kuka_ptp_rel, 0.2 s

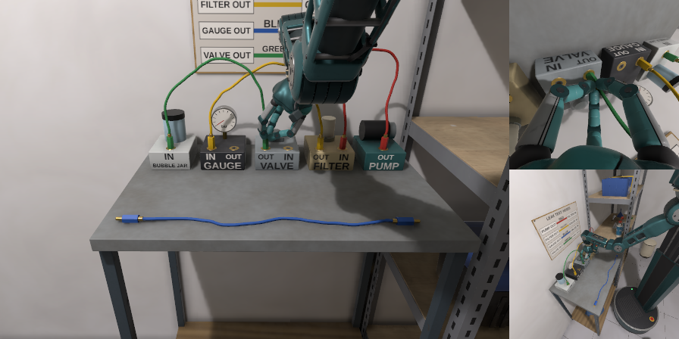R joints 40 38 67 -9 -110 -60, 512 -308 90, 48 15 -87, 83 25 50, 4, tips 0 -6 151, 10 6 153, -11 6 153. Torso joints 764. Base. Camera -38 253 384, 66 -61 -45, -68 -73 0

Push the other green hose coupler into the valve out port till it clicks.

PTP_REL {A1 0.15, A2 -0.30, A3 1.97, A4 -0.04, A5 -1.54, A6 -0.40}
GRIP(30.5)
SET_thumb({thumb_x 0.0, thumb_y -5.4, thumb_z -0.1})
SET_index({index_x 7.1, index_y 3.6, index_z -0.5})
SET_middle({middle_x -6.6, middle_y 4.2, middle_z -0.4})
